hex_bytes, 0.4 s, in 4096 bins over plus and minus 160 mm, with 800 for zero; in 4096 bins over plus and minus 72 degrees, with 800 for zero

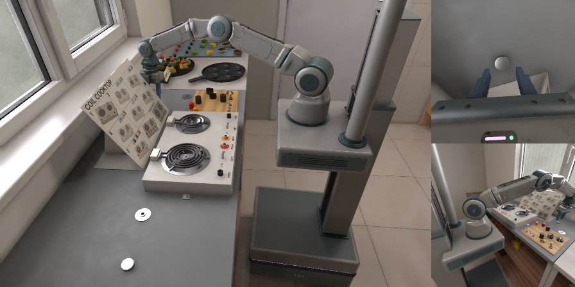R -319 623 1202, -5 99 -12, 93 0 -37, 44. Base. Camera 668, -3 60 80, 100 4 0

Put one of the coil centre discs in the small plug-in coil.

8237FC8F680080080098F800800800
